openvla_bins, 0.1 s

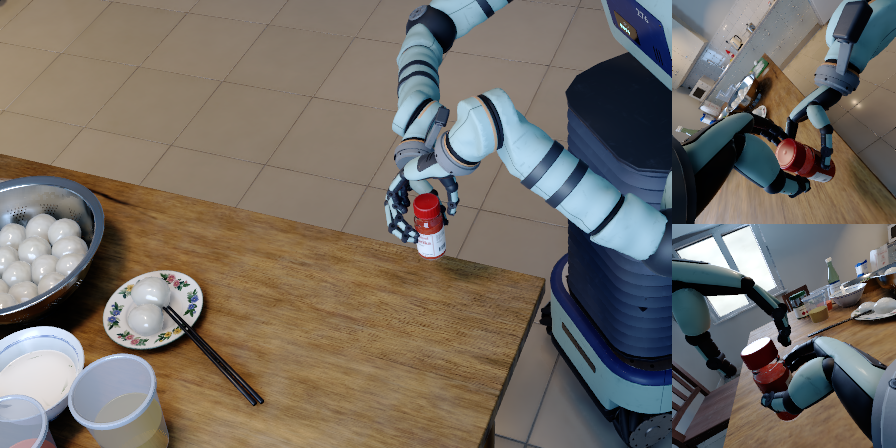R 136 4 1510, 49 78 -39, -87 42 -26, 36, tips 13 14 105, 17 62 105, 3 63 105. L 134 -26 1473, 13 72 68, 94 12 -31, 56, tips 13 -5 104, 18 -74 105, 4 -74 105. Camera 1188, -14 -70 -70

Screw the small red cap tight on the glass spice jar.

128 128 128 128 128 128 65 128 128 128 128 128 128 128 128 128 128 128 128 123 100 101 178 128 128 128 128 128 128 128 128 128
